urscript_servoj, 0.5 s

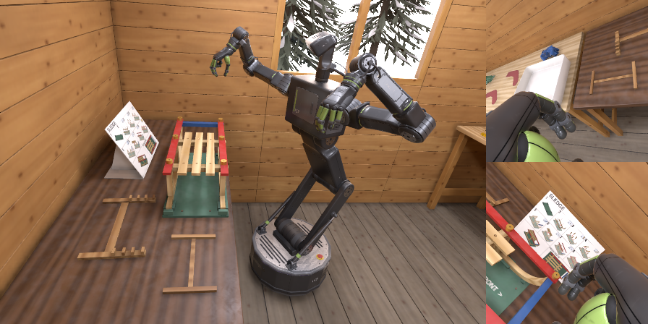R joints 125 83 -77 115 89 -104 40, 360 -401 471, 0 0 -100, 98 -20 0, 33, tips 15 22 124, 24 70 125, 6 71 125, -10 40 66, -22 39 60. L joints 160 82 -114 114 92 -99 38, 363 400 480, 1 1 -100, -99 -17 -1, 33, tips 16 -23 124, 24 -71 126, 7 -71 125, -10 -40 66, -21 -39 60. Torso joints 457. Base. Camera 1078 1041 831, -47 -74 -48, -87 50 7
servoj([2.1819, 1.4554, -1.3401, 2.0105, 1.5531, -1.8193, 0.7031]) # right
rq_move(166) # right
set_thumb([0.015, 0.022, 0.124]) # right
set_index([0.024, 0.070, 0.125]) # right
set_middle([0.006, 0.071, 0.125]) # right
set_ring([-0.010, 0.040, 0.066]) # right
set_little([-0.022, 0.039, 0.060]) # right
servoj([2.7951, 1.4281, -1.9914, 1.9832, 1.6116, -1.7311, 0.6646]) # left
rq_move(168) # left
set_thumb([0.016, -0.023, 0.124]) # left
set_index([0.024, -0.071, 0.126]) # left
set_middle([0.007, -0.071, 0.125]) # left
set_ring([-0.010, -0.040, 0.066]) # left
set_little([-0.021, -0.039, 0.060]) # left
set_torso([0.457])
set_base([0.000, 0.000, 0.0000])

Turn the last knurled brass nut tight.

servoj([2.1827, 1.4494, -1.3356, 1.9932, 1.5635, -1.8199, 0.6755]) # right
set_middle([0.007, 0.071, 0.125]) # right
set_little([-0.021, 0.040, 0.059]) # right
set_thumb([0.016, -0.023, 0.125]) # left
set_index([0.024, -0.071, 0.125]) # left
set_middle([0.006, -0.071, 0.126]) # left
set_ring([-0.010, -0.041, 0.065]) # left
set_little([-0.021, -0.039, 0.059]) # left
set_base([0.000, 0.000, -0.0001])
